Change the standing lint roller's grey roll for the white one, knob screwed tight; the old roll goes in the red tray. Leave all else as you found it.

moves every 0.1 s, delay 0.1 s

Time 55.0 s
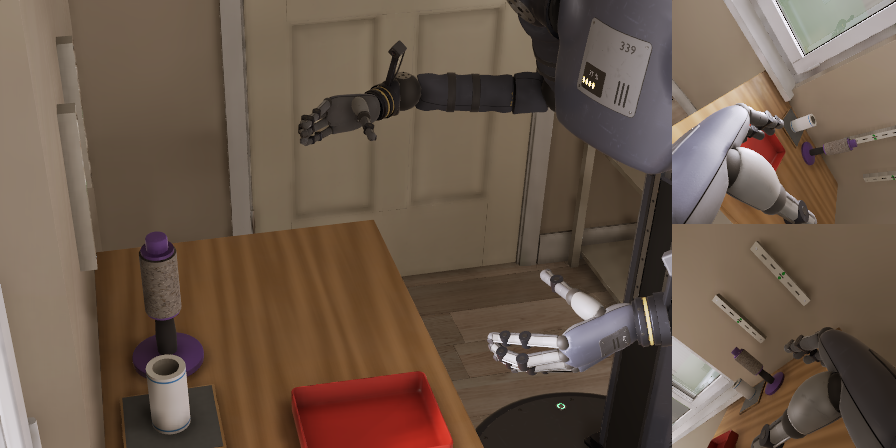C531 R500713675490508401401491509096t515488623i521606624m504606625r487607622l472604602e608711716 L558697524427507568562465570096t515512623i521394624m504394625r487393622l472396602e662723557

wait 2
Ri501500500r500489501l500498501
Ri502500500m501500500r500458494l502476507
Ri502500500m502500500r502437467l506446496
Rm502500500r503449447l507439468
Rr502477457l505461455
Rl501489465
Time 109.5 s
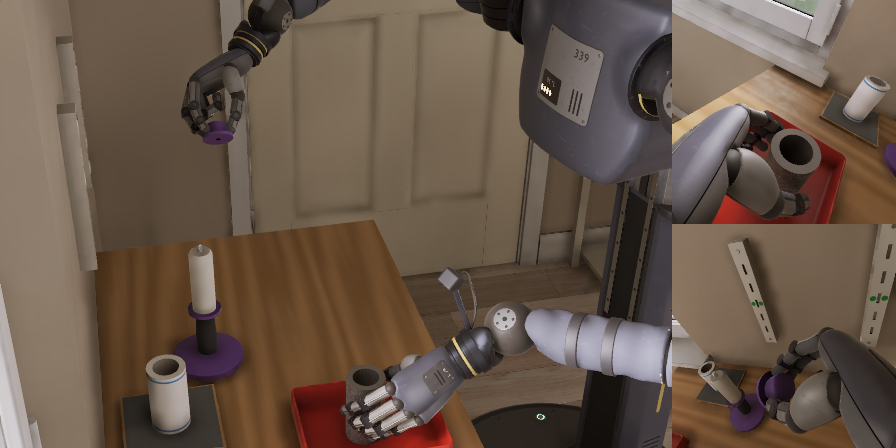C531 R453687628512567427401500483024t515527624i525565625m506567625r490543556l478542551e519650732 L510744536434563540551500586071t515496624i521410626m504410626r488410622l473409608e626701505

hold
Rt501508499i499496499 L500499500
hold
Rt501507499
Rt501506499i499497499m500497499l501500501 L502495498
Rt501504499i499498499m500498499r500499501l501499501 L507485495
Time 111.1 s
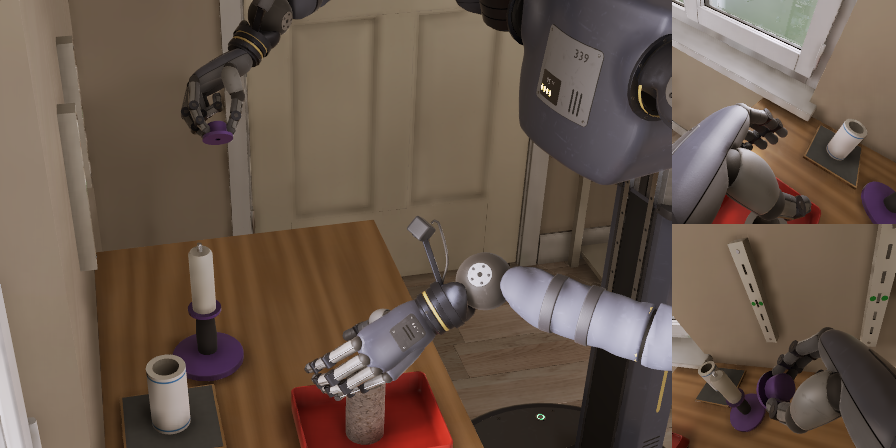C531 R452687628512567427401500483024t515527624i524565625m506567625r490543558l478541552e519650732 L496720530434563541552499585072t515497624i521410625m504410626r488410622l473409609e614692498

Rt501509498r500500499 L450500499e455504513
L450502499
Rt501507498 L453511500499500500500
Rt501506499m500497499 L460524500
Rt501505499i500497499r500500501l501500501 L470532500
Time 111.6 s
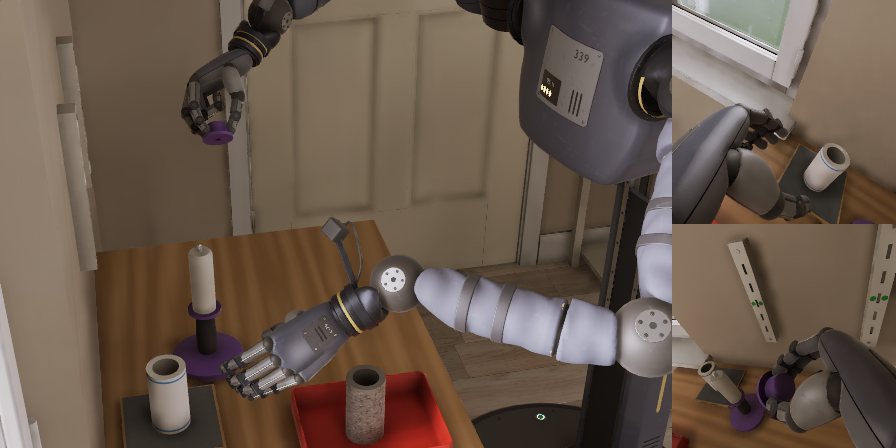C531 R452687628512567427401500483024t515527624i524565625m506567625r490542557l478541552e519650732 L466722530434563542554500584072t515497624i521410625m504410626r488410622l473409609e587695508

Rt501506499 L479529499
L488521499
Rt501507499 L496511499
Rm500496499 L500503500500500500500
hold
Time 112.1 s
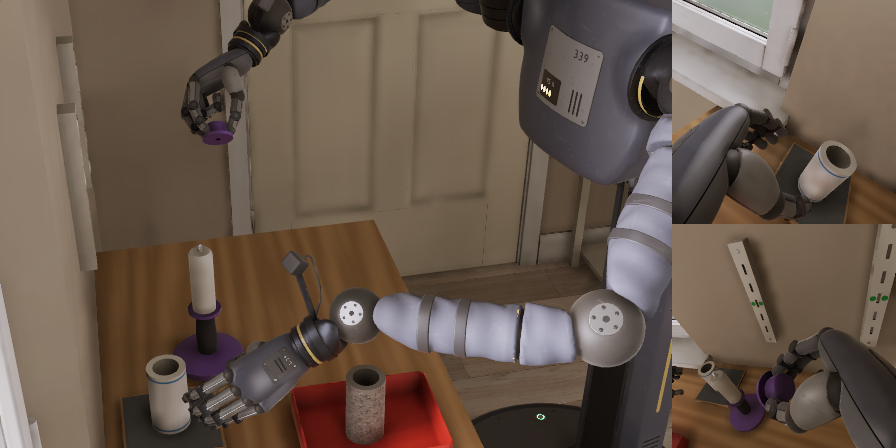C531 R452687628512567427401500483024t515527624i525565625m506567625r490542558l479541553e519650732 L458733530434563541553500584072t515497624i521410625m504410626r488410622l473409609e582697514

hold
Rt500506499m500497499 L494506503t500497500i500502500r500502500l499500500e493499505
Rt500505499 L487513508t500492500i500505500m500502499e486501512
Rt500504499i499498500m500498499r500499501l500499501 L480517513t500497500i500502500m500501499e480503521
Rr500499502 L476519515t500501500m500501500e476503526
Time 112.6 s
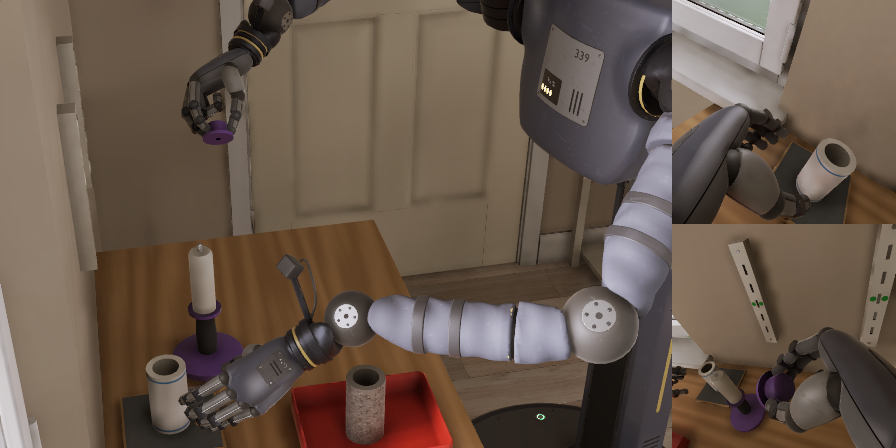C531 R453687628512567427401499483024t515526625i525565625m506567626r490542558l479541553e519650732 L455736532434563542554500584066t515492624i521413625m504411625r488411622l473411609e577698519

Rl500499502 L476515515
L479510514
L482504511m500501500
L486502509
L492501505
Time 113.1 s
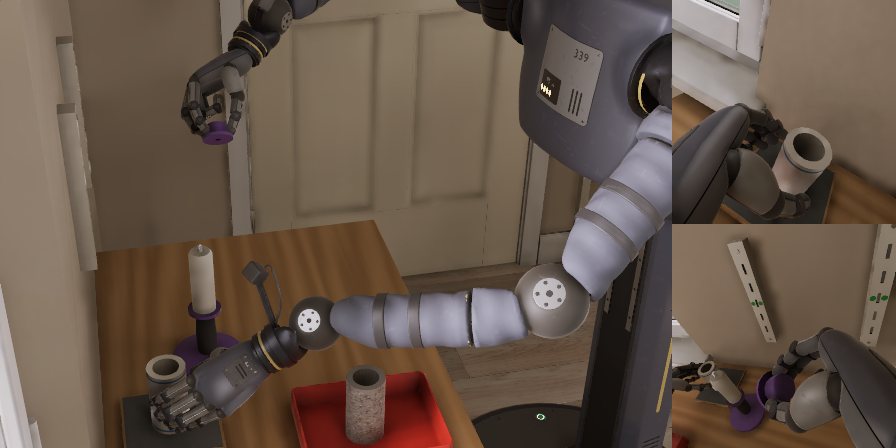C531 R453687628512567427401500483025t515526624i524565626m506567625r490541560l478540555e519650732 L444742538434563542554500584068t515495624i521412625m504411625r488411622l473411609e567697529

L497500502
hold
hold
Lt500491500i500510500m500508500r500508500l500507500
Lt500488500i500513500m500512500r500511500l500510500
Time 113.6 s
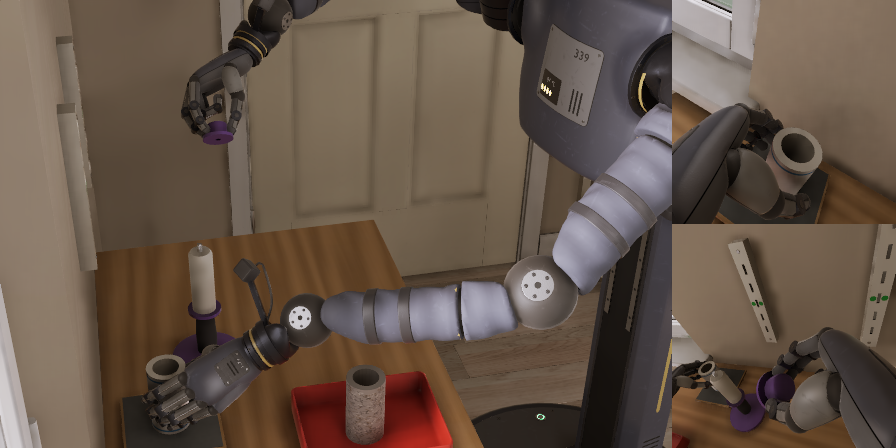C531 R453687628512567427401500483025t515526624i524565626m506567625r490541560l478540555e519650732 L442742540434563542554500584068t515495624i521412625m504412625r488412622l473411609e564697532

Lt500489500i500507500m500511500r500511500l500510500
Lt500498500m500499500r500505500l500503499
Lt500493500i500503500m500499500r500503500l500502500
Lt500493499
L500493500t500492499i500506500m500503500r500503500l500503500
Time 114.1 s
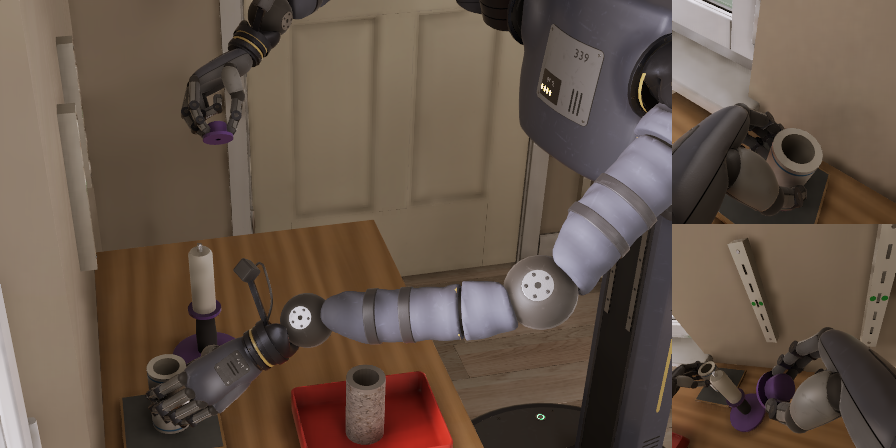C531 R453687628512567427401500483025t515526624i524565626m506567625r490541560l478540555e519650732 L442742540434563542554500584050t515485625i521421625m504420625r488424622l473422609e565697532

L500480500t500492499i499507499m500504499r500503500l500503500
L500464499t501493499i499508499r500503500e502489483
L501452500t501492499m500504499l500502500e501485480
L501447503m500503500e500483481
L501447506500500500500e498483485
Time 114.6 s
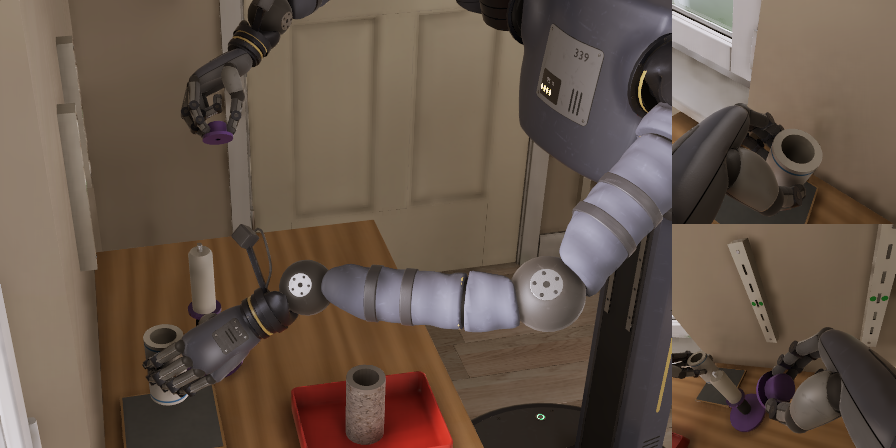C531 R453687628512567427401500483025t515526624i524565626m506567625r490541560l478540555e519649732 L442726540434563541553500585047t515484624i521423625m504422625r488427622l473426609e565693526

L502447510e496484488
L503448514e494484492
L504450519500500500500e492484496
L505451523500499500500e490485500
L507458531e489488504
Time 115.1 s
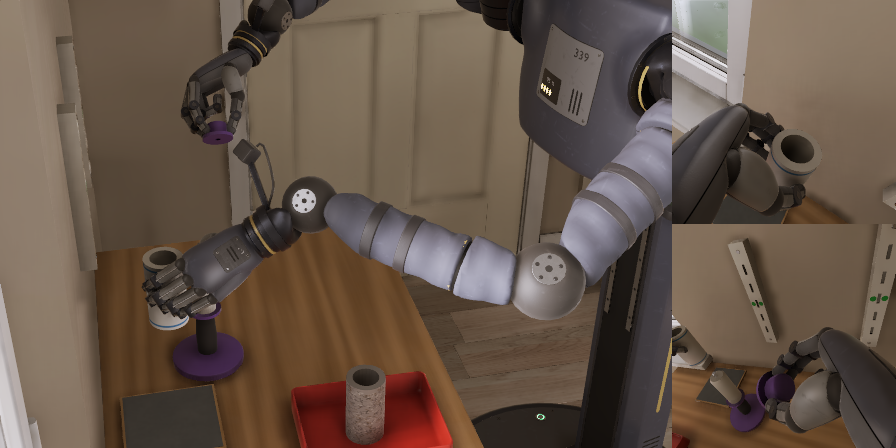C531 R453687628512567427401500483025t515526624i524565626m506567625r490541560l478540555e519649732 L443698547434563541553500585046t515484624i521423625m504422625r488427622l473426609e563684520

L509469540e488493510
L510483546e488499515
L511495550e489505520
L510502546e491507521
L509503537e493506518
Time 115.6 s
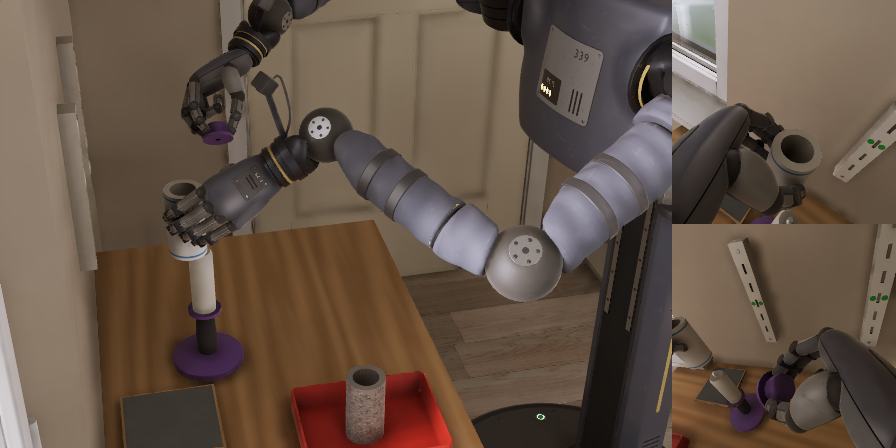C531 R453687628512567427401500483025t515526624i524565626m506567625r490541560l478540555e519650732 L449687570434563540552500585046t515484624i521423625m504422625r488427622l473426609e557682526

L506503523e495504511
L503501510e498501504
hold
hold
hold
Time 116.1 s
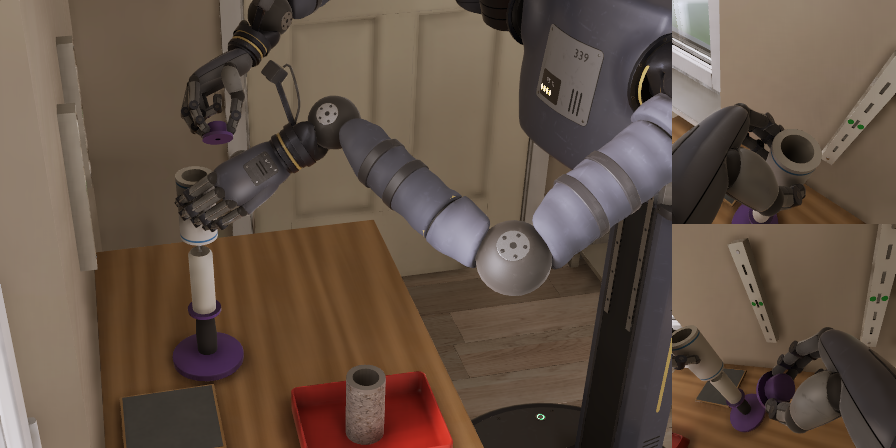C531 R453687628512567427401500483025t515526624i524565626m506567625r490541560l478540555e519650732 L451688578434563540552500585046t515484624i521423625m504422625r488427622l473426609e555683531

L500507499
L500514499
L500516499
L500513499
L501512499500499500500
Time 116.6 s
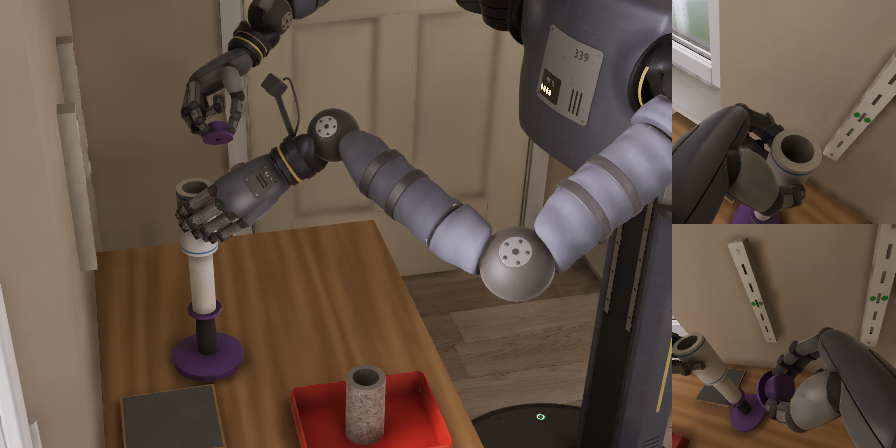C531 R452687628512567427401500483025t515526624i524565626m506567625r490541560l478540555e519650732 L450694578434563540552500585046t515484624i521423625m504422625r488427622l473426609e556686532

L501511500
hold
L500502500
hold
hold
L501509500
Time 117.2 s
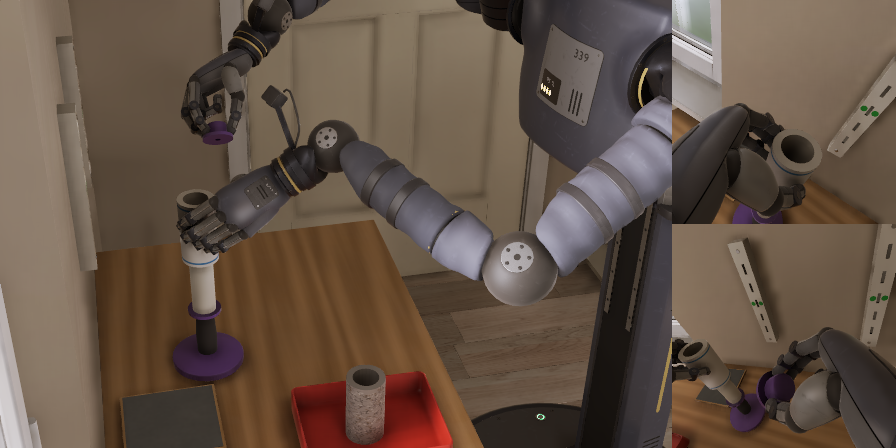C531 R453687628512567427401500483025t515526624i524565626m506567625r490541560l478540555e519650732 L450697578434563540552500586046t515484624i521423625m504422625r488427622l473426609e557688532

L500520500e504506500
L500526500e506508500
L500527500e506510502
L501529500e507511503
L501527500
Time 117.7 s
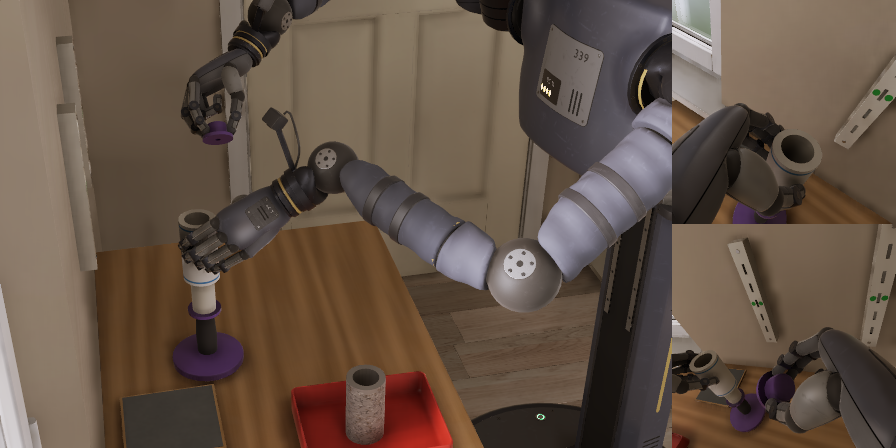C531 R452687628512567427401500483025t515526624i524565626m506567625r490541560l478540555e519650732 L450707578434563540552500586046t515484624i521423625m504422625r488427622l473426609e559691533

L501523500
L500518500
L500514500
L500509500
L501505500
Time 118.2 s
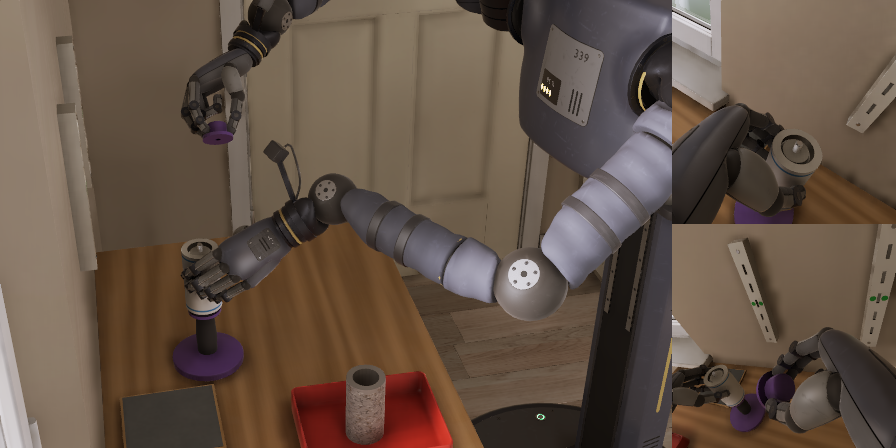C531 R452687628512567427401500483025t515526624i524565626m506567625r490541560l478540555e519650732 L450719578434563540552500586048t515485624i521423625m504422625r488427622l473426609e562696535

hold
hold
L500501500
R500500499500499500500 Lt501493500i500505500m500502500
R499500496502496501500 Lt500498500i500502500m500501500
R499500493504493502500 Lt500501500i500499500m500499500r500499500l500499500
